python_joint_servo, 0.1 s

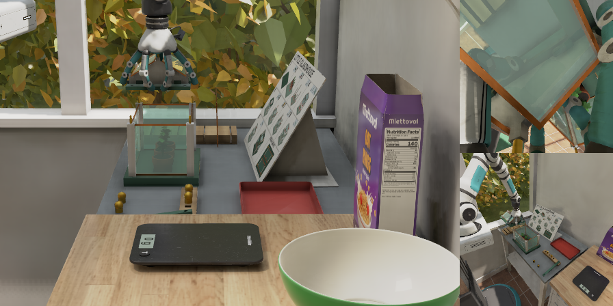R joints -32 38 113 3 29 113, 467 261 199, 0 3 -100, 10 -99 -3, 47, tips 0 -37 146, 94 -30 142, 15 24 145, -15 24 145, -96 -31 142. Torso joints 912. Base. Camera 809 -1714 594, -7 96 -28, 100 8 1
arm.servo_j([-0.555, 0.655, 1.975, 0.058, 0.498, 1.974])
arm.gripper.move(0.047)
arm.move_thumb(0.000, -0.037, 0.146)
arm.move_index(0.094, -0.030, 0.142)
arm.move_middle(0.015, 0.024, 0.145)
arm.move_ring(-0.015, 0.024, 0.145)
arm.move_little(-0.096, -0.031, 0.142)
torso.move(0.912)
base.move(0.000, 0.000, 0.000)

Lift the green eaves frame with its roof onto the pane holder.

arm.servo_j([-0.631, 0.702, 1.918, 0.086, 0.501, 2.027])
arm.gripper.move(0.032)
arm.move_thumb(0.000, -0.004, 0.128)
arm.move_index(0.089, -0.029, 0.145)
arm.move_middle(0.018, -0.002, 0.135)
arm.move_ring(-0.018, -0.001, 0.136)
arm.move_little(-0.090, -0.030, 0.145)
